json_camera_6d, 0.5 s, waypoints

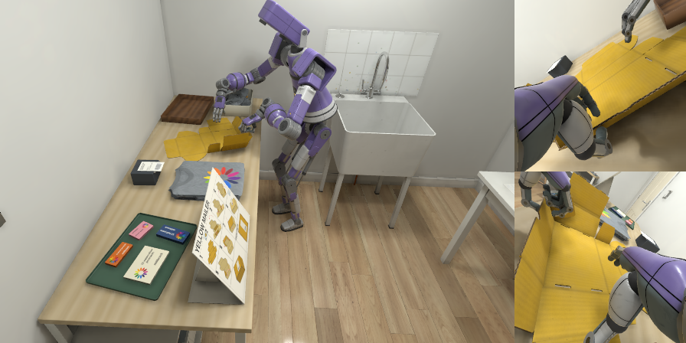R -230 -338 2001, -5 88 48, -13 47 -87, 96, tips 15 -36 106, 22 130 107, 4 130 108, -13 131 104. L -66 -228 1885, -18 82 54, 92 -5 39, 10, tips 17 -29 106, 18 -64 107, 6 -43 74, -10 -40 66. Base. Camera 1796, 3 -80 -60
{"right": {"position": [-0.230, -0.338, 2.001], "rotation": [0.991, 0.103, -0.089, -0.127, 0.473, -0.872], "gripper": 0.096, "thumb": [0.015, -0.036, 0.106], "index": [0.022, 0.130, 0.107], "middle": [0.004, 0.130, 0.108], "ring": [-0.013, 0.131, 0.104]}, "left": {"position": [-0.066, -0.228, 1.885], "rotation": [-0.348, -0.569, 0.745, 0.920, -0.053, 0.389], "gripper": 0.010, "thumb": [0.017, -0.029, 0.106], "index": [0.018, -0.064, 0.107], "middle": [0.006, -0.043, 0.074], "ring": [-0.010, -0.040, 0.066]}, "base": [0.000, 0.000, 0.000]}

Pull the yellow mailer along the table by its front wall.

{"right": {"position": [-0.229, -0.338, 2.001], "rotation": [0.991, 0.102, -0.089, -0.127, 0.473, -0.872], "gripper": 0.096, "thumb": [0.015, -0.036, 0.106], "index": [0.022, 0.130, 0.107], "middle": [0.004, 0.130, 0.109], "ring": [-0.012, 0.131, 0.105]}, "left": {"position": [-0.071, -0.230, 1.882], "rotation": [-0.348, -0.573, 0.742, 0.929, -0.103, 0.356], "gripper": 0.001, "thumb": [0.017, -0.035, 0.107], "index": [0.019, -0.057, 0.108], "middle": [0.006, -0.043, 0.075], "ring": [-0.010, -0.040, 0.067]}, "base": [0.000, 0.000, 0.000]}
